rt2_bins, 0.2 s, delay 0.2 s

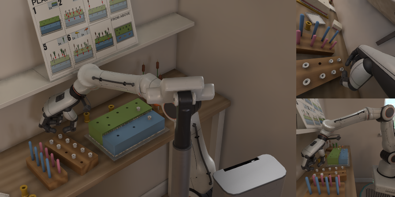R 578 338 61, 10 -1 -100, 37 93 2, 9, tips 24 45 155, 25 89 156, 9 61 105, -14 57 94, -30 55 84. Base. Camera -924 670 1292, 74 -35 -58, -43 -90 0

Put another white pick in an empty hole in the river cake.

0 128 128 128 128 128 128 238 128 128 128 128 128 128 128 128 128 128 128 128 128 128 128 128 128 128
